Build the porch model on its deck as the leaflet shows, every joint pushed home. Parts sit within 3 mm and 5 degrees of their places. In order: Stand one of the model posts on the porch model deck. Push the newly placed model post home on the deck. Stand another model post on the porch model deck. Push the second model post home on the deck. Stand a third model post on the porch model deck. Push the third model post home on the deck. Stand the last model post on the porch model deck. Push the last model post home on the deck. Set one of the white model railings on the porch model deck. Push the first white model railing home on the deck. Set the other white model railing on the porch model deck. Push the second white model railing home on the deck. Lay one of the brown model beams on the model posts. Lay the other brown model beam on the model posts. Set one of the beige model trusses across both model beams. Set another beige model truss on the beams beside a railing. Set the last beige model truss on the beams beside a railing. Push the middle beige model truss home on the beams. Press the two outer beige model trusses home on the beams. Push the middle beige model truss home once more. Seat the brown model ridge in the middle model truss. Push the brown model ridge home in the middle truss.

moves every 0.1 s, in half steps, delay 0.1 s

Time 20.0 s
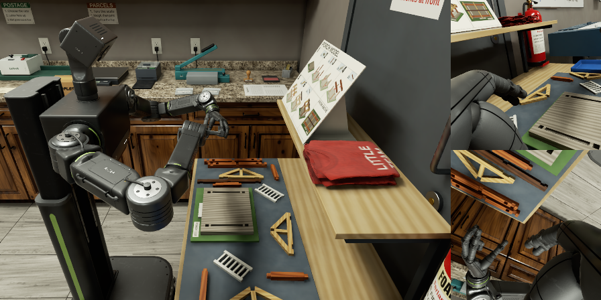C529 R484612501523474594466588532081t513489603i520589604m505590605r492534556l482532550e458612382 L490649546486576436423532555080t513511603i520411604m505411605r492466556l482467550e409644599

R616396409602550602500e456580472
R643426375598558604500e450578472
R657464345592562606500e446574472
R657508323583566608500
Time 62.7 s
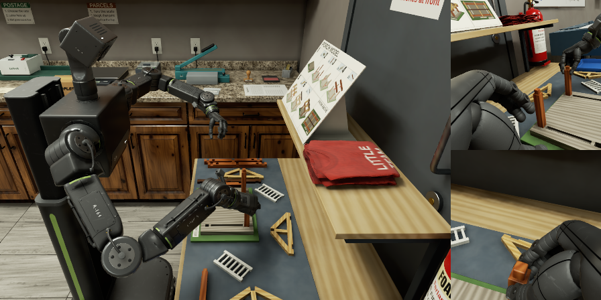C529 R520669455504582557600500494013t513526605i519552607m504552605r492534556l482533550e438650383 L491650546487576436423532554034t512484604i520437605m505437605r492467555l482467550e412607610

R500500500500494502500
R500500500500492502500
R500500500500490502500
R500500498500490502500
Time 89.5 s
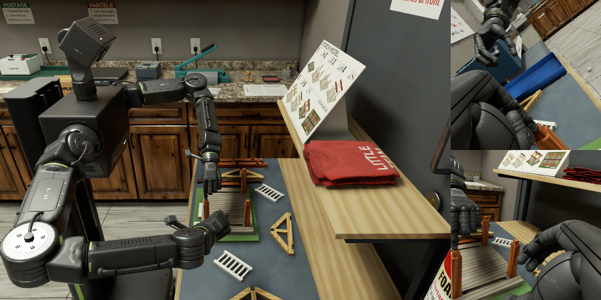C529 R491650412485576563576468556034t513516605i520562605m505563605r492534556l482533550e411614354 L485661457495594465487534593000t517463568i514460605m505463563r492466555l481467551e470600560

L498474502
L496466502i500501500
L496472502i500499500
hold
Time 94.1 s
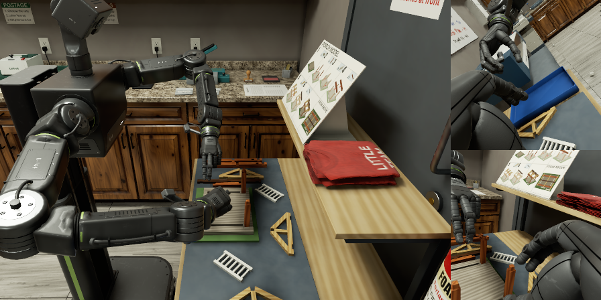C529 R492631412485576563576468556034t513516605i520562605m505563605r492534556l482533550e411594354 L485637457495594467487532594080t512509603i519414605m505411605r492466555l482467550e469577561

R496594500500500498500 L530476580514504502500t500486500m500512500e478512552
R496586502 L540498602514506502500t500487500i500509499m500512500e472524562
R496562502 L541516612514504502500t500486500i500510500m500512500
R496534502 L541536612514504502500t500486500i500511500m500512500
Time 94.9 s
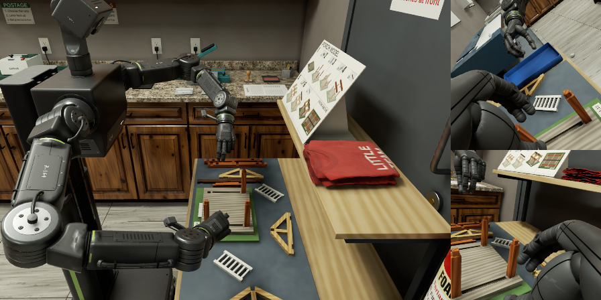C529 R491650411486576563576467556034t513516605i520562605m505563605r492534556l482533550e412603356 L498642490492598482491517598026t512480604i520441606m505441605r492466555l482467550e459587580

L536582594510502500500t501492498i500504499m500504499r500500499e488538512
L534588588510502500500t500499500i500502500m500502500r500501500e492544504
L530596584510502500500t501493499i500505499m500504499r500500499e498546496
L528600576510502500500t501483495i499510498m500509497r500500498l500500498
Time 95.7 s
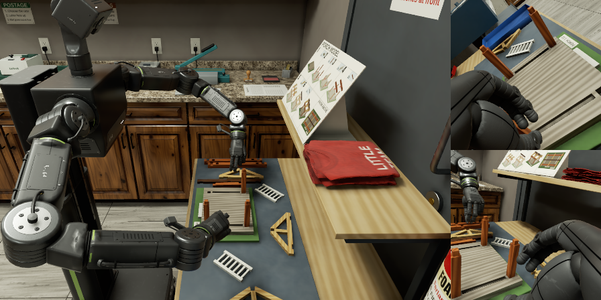C529 R491650411486576563576467556034t513516605i520562605m505563605r492534556l482533550e412603356 L509672516490599493494507600014t513473604i520446605m505445604r492466555l482467550e457601579

L508588526e508548462
L504566516
L502544508502500498500
L498524504
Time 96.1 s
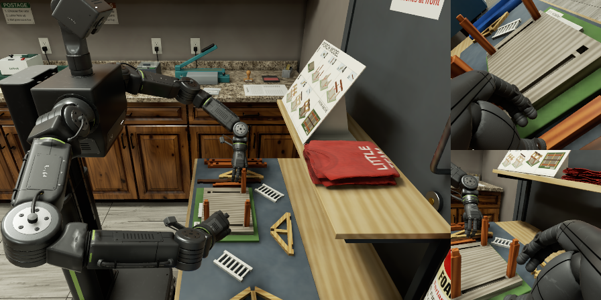C529 R491650411486576563576467556034t513516605i520562605m505563605r492534556l482533550e412603356 L511689522489599495495505600021t513478605i520444605m505444605r492466555l482467550e458610573

L498510502
hold
hold
hold
L498504500
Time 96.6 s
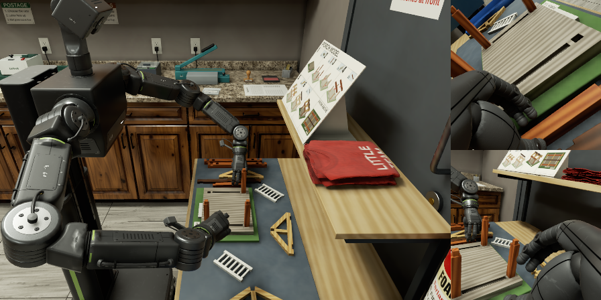C529 R491650411486576563576467556034t513516605i520562605m505563605r492534556l482533550e412603356 L511691522490599496495504600021t513478605i520444605m505444605r492466555l482467550e458611572

L498512502
L498516502
L498516502
hold
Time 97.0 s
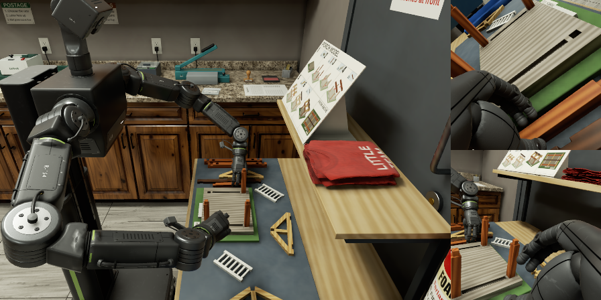C529 R491650411486576563576467556034t513516605i520562605m505563605r492534556l482533550e412603356 L511694522490599496495504600021t513478605i520444605m505444605r492466555l482467550e458613571

hold
hold
Lt500493500i498506500m498499500
Lt501490499i498507500m497506500
L498500500t500493500m497508501
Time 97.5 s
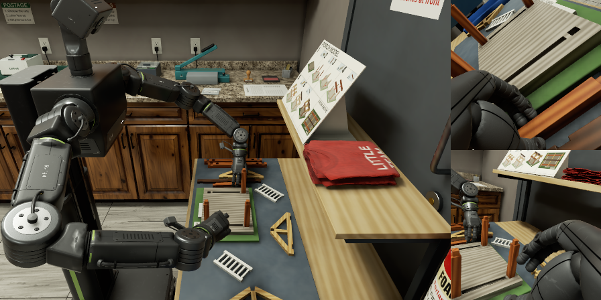C529 R491650411486576563576467556034t513516605i520562605m505563605r492534556l482533550e412603356 L511694522490599496495504600017t513475605i519446605m504444605r492466555l482467550e458613571

Lt501494499i499508499m498508501
Lt501492498i499508499m500506500
Lt501488497i499509499m502505498
Lt501485495i499511497m503503497
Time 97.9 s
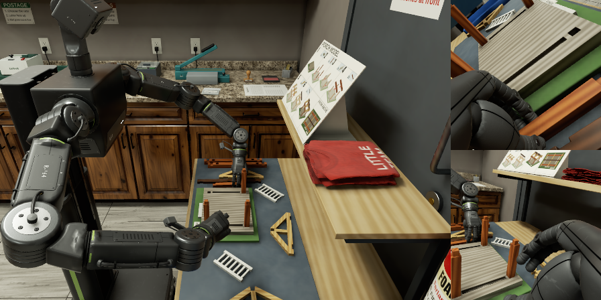C529 R491650411486576563576467556034t513516605i520562605m505563605r492534556l482533550e412603356 L511694522490599496495504600014t513475605i518449607m502449607r492466555l482467550e458613571

Lt502482494i499512496m503500498
Lt502482493m503499498
hold
hold
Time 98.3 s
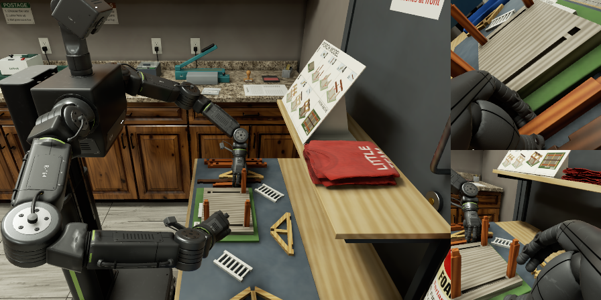C529 R491650411486576563576467556034t513516605i520562605m505563605r492534556l482533550e412603356 L511694522490599496495504600013t513473604i517448607m506446605r492466555l482467550e458613571

Lt499497500m497503500
Lt499496500m497505500
Lt499494500m497506500
L498496502t501488498m498505499
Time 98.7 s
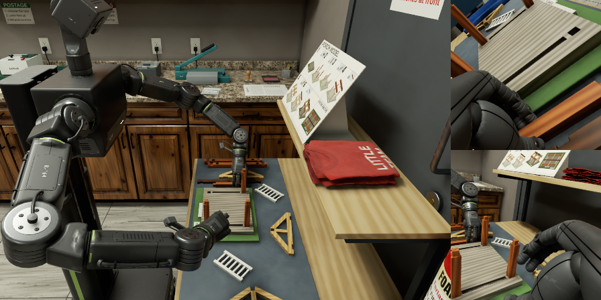C529 R491650411486576563576467556034t513516605i520562605m505563605r492534556l482533550e412603356 L511694522490599496495504600014t511476606i517451606m503448606r492466555l482467550e458613571

L498492502t502483496
L500482502t503479493m500501498
L500468502
L498462502
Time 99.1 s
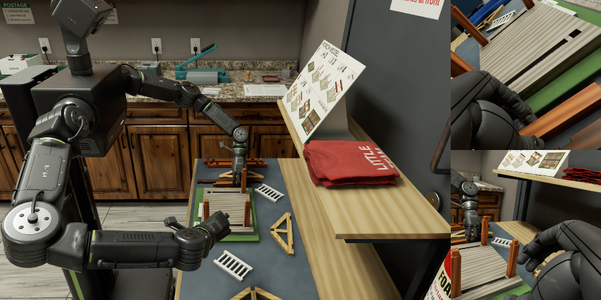C529 R491650411486576563576467556034t513516605i520562605m505563605r492534556l482533550e412603356 L511692522490599496495504600013t511475606i517450606m501448605r492466555l482467550e458613571

L498464500t501494498m503500500
L496474502t501493497
Lt502490496m503502500
Lt503485495m502502500
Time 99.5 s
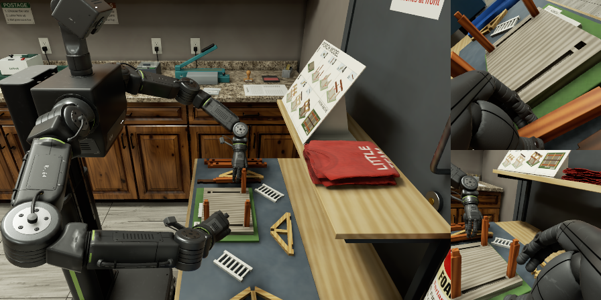C529 R491650411486576563576467556034t513516605i520562605m505563605r492534556l482533550e412603356 L511687522490599496495504600014t510476605i517451606m504447605r492466555l482467550e458609574

Lt505481494m500501500
Lt506478493m498501499
hold
L498498500
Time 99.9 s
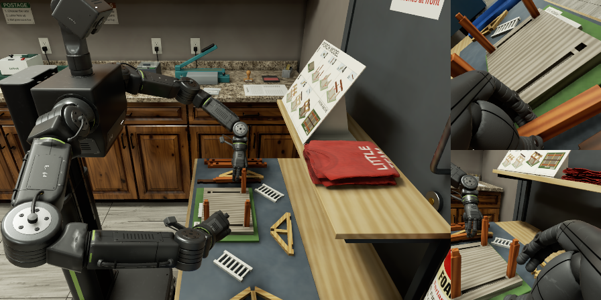C529 R491650411486576563576467556034t513516605i520562605m505563605r492534556l482533550e412603356 L511687522490599496495504600013t512473604i517448607m504446606r492466555l482467550e458609575

L496488500500500492500
L494478498498500484500
L488464498498500470500e474468550
R498498502 L482456494498500462500e468462558
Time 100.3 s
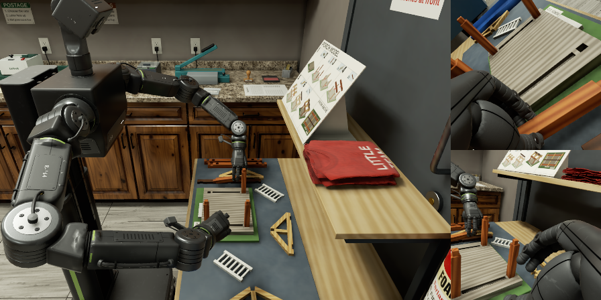C529 R491650411486576563576467556034t513516605i520562605m505563605r492534556l482533550e412603356 L510684522498600495495505600013t513472604i517447607m503446606r492466555l482467550e456607579

L474450492496498456500e462458562
L470450488496500454500
L466452484496500454500
L464456480496500454500
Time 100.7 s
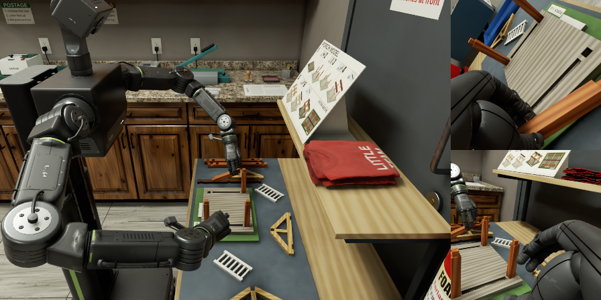C529 R491650411486576563576467556034t513516605i520562605m505563605r492534556l482533550e412603356 L507676520525597494496507600013t513472604i517447607m503446606r492466555l482467550e449599589

L462462480496500458500
L462468478496500462500e478478524
L458472476496502464500
L456474472496502460500
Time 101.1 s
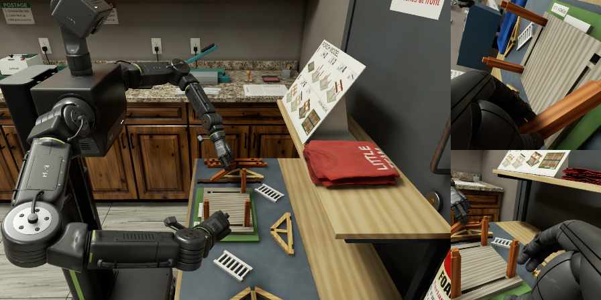C529 R491650411486576563576467556034t513516605i520562605m505563605r492534556l482533550e412603356 L502670516547588493498509600013t513472604i517447607m503446606r492466555l482467550e444595594

L454476474496500456500
L456478476496498452500
L456480476496498450500
L458484476496498450500
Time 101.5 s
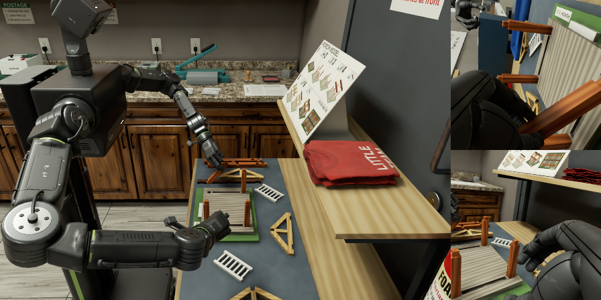C529 R491650411486576563576467556034t513516605i520562605m505563605r492534556l482533550e412603356 L495665511568573491501511599013t513472604i517447607m503446606r492466555l482467550e430611598

L458490476496498450500
L458494476496498452500
L460500478498498452500
L462504480498498450500
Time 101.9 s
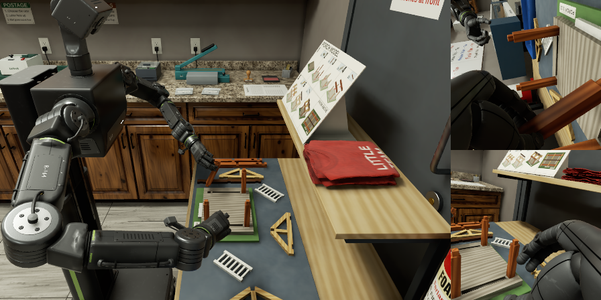C529 R491650411486576563576467556034t513516605i520562605m505563605r492534556l482533550e412603356 L488663506586551490504513599013t513472604i517447607m503446606r492466555l482467550e416625596

L466508480498498450500
L470514482496498452500
L474520486498498458500
L478526492500498468500
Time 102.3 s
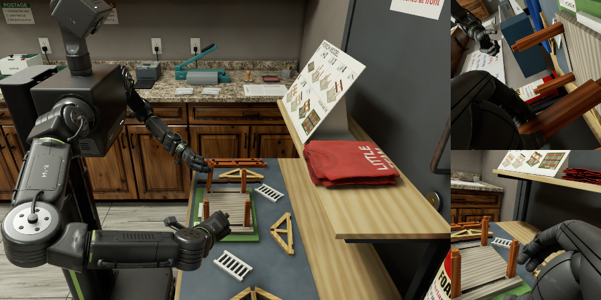C529 R491650411486576563576467556034t513516605i520562605m505563605r492534556l482533550e412603356 L484664502596525489507514599013t513472604i517447607m503446606r492466555l482467550e395642585

L484526498502498480500
L490518500
hold
hold
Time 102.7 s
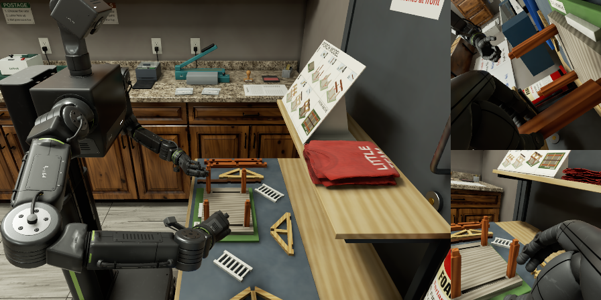C529 R491650411486576563576467556034t513516605i520562605m505563605r492534556l482533550e413603356 L482667502598517490508512599013t513472604i517447607m503446606r492466555l482467550e384648575

hold
hold
L498498502504502498500
L498498504510504498500
L498498504514506496500
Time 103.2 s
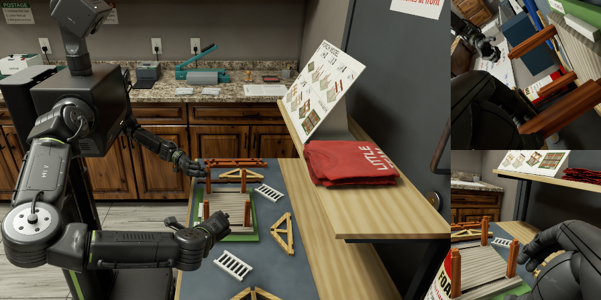C529 R491650411486576563576467556034t513516605i520562605m505563605r492534556l482533550e412603356 L482667502598516490508511599013t513472604i517447607m503446606r492466555l482467550e385647577

L500500506514506498500
L500502506514504498500
L498502506512504498500
hold
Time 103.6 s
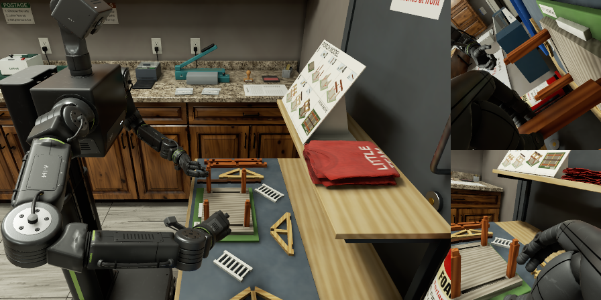C529 R491650411486576563576467556034t513516605i520562605m505563605r492534556l482533550e412603356 L482667503598516489511502599013t513472604i517447607m503446606r492466555l482467550e391643582

hold
hold
hold
L500500500
L500502500502502502500
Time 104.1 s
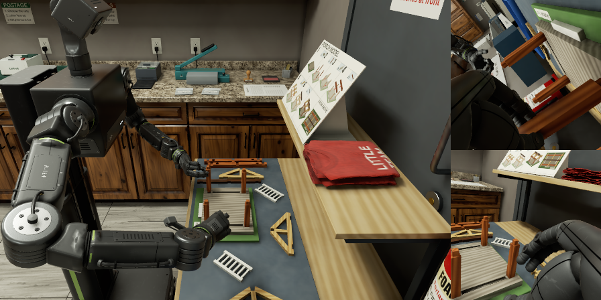C529 R491650411486576563576467556034t513516605i520562605m505563605r492534556l482533550e412603356 L482667503598516488512500599013t513472604i517447607m503446606r492466555l482467550e391643583

hold
L498506502
L498508502
L498510502
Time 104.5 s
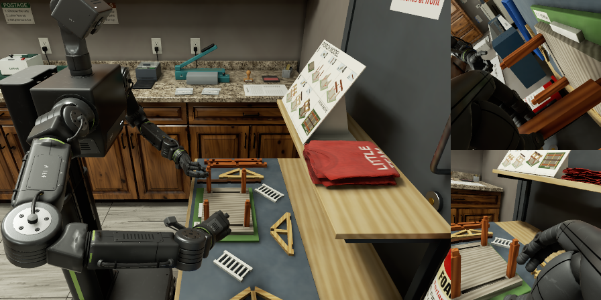C529 R491650411486576563576467556034t513516605i520562605m505563605r492534556l482533550e412603356 L482668503598517487513499599013t513472604i517447607m503446606r492466555l482467550e393642584

L498510500
hold
L498506502
hold
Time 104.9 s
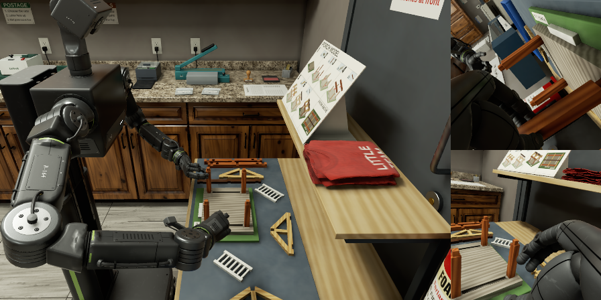C529 R491650411486576563576467556034t513516605i520562605m505563605r492534556l482533550e412603356 L482669503598516487513499599013t513472604i517447607m503445606r492466555l482467550e392643583

hold
hold
Lt501500500i500507498m500501500
Lt501500500i500501500m500501500
Lt500501500i500499500m500499500
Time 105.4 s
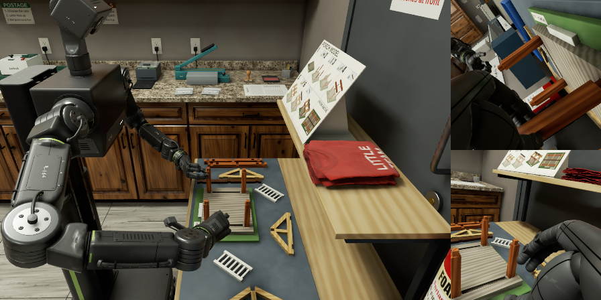C529 R491650411486576563576467556034t513516605i520562605m505563605r492534556l482533550e413603356 L482670503598516487513499599014t512473605i517447607m503445606r492466555l482467550e392643583

L498496500i500498500m500497500
L498478500t500501500i499497500m500497500
L498460500t500502500i499497500m500496500
L500444502t500509500i500491499m500492500
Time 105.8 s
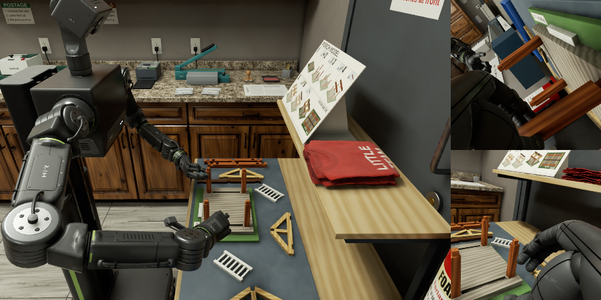C529 R491650411486576563576467556034t513516605i520562605m505563605r492534556l482533550e412603356 L482669503598517487513499599018t512474605i516444607m503443606r492466555l482467550e392643584

L500436504t500509500i502492499m501493500
L504442512i503495499m502496500
L508456522i503499499m502500499
L510476528
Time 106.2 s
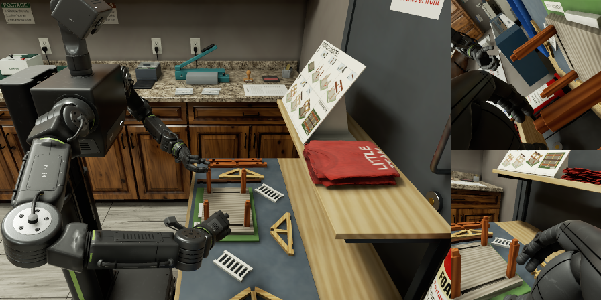C529 R491650411486576563576467556034t513516605i520562605m505563605r492534556l482533550e412603356 L483658504598517487513499599034t512483605i518436606m504436606r492466555l482467550e401634592

L510490528
L508498520
hold
L500500504
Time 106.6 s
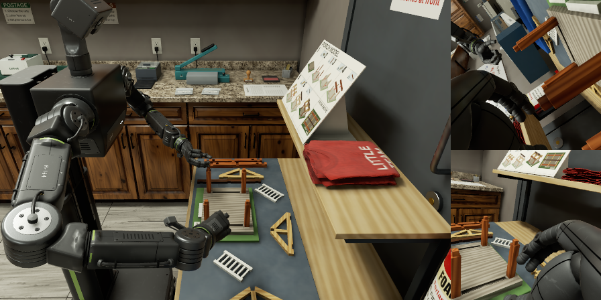C529 R491650411486576563576467556034t513516605i520562605m505563605r492534556l482533550e412603356 L484656508598517487513499599034t512484605i519437606m505437605r492466555l482467550e400632594

hold
hold
L498504502
L498510502
L498514502498500498500
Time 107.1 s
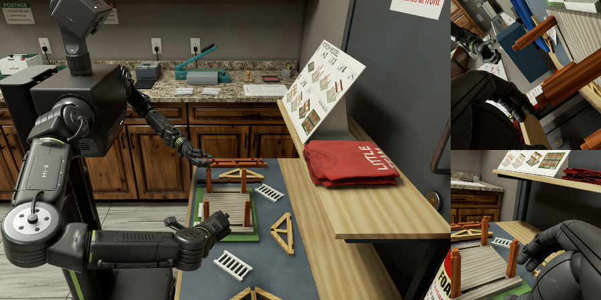C529 R491650411486576563576467556034t513516605i520562605m505563605r492534556l482533550e412603356 L484657508598517487513499599034t512484605i519437606m505437605r492466555l482467550e400632594

L496516502
L496516502
L496514502i501501500
L498518502
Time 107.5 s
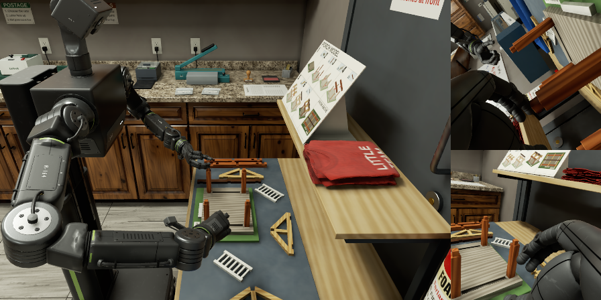C529 R491650411486576563576467556034t513516605i520562605m505563605r492534556l482533550e412603356 L484659508598515487513500599034t512484605i518437605m505437605r492466555l482467550e396636591

L500518502
L500516502
hold
L498504504i504500500
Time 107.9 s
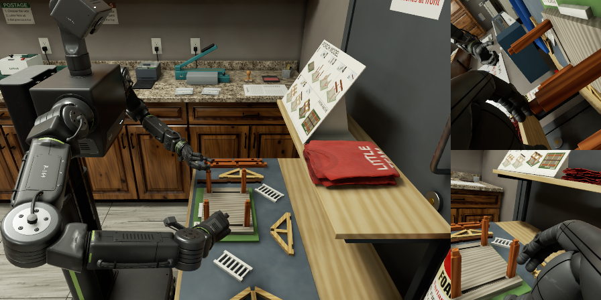C529 R491650411486576563576467556034t513516605i520562605m505563605r492534556l482533550e413603356 L484661508598515487513501599033t512484605i518438605m505437605r492466555l482467550e395637589

L498498504
L498496504
L498498502
Li503499500
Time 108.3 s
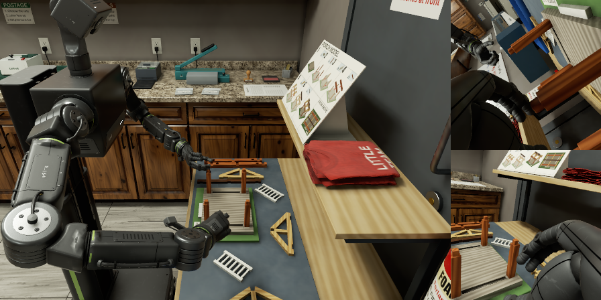C529 R491650411486576563576467556034t513516605i520562605m505563605r492534556l482533550e413603356 L484660508598515487513501599033t512484605i520438605m505437605r492466555l482467550e395637590

hold
hold
hold
R500502502494500498500t500494500i500506500m500505500 L498494502500500502500
R504508502486498496500t500489500i500511500m500511500 L498486502500498506500i501499500
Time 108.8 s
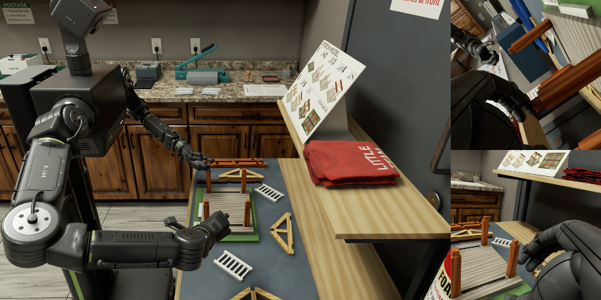C529 R491650411486576563576467556034t513516605i520562605m505563605r492534556l482533550e413603356 L484660508598515487513501599033t512484605i521438605m505437605r492466555l482467550e396636591

R516524504474496494500t500484500i500516500m500516500 L498478504494498514500i501499500
R528540504466494490500t500483500i500514500m500516500 L500478506488496524500i499499500
R538560504460494488500i500511500 L500482510482494532500i498500500
R546572502460494488500 L502486514480492538500
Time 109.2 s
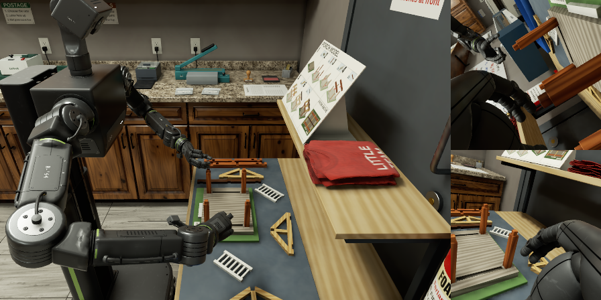C529 R495655411488585551573473563070t512498605i520580605m505580605r492534556l482533550e416606358 L484657509596524488511506599034t512484605i521437605m505437605r492466555l482467550e402630596

R552586502458494488500 L502488518478492540500
R556592502458492488500 L504486520476492540500
R556596502458492488500 L504486524476492542500
R554596502458492488500e558536544 L504486528476492542500
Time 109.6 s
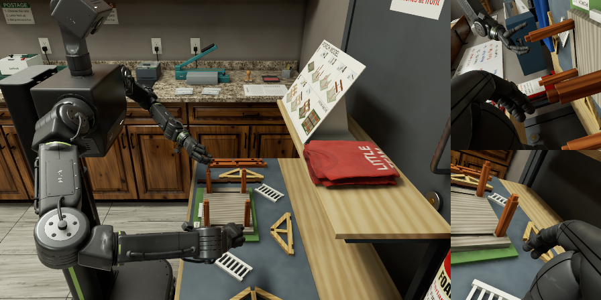C529 R504670411492595529569484571077t512495605i520584605m505583605r492534556l482533550e426614364 L485656511589545488503521598034t512484605i520437605m505437605r492466555l482467550e407622600

R548594504460494488500e554530542 L504484532476492542500
R540586502462494488500 L506484534476492540500
R528568502470496490500 L508484536476492540500
R518546502480496492500 L508484538476492542500
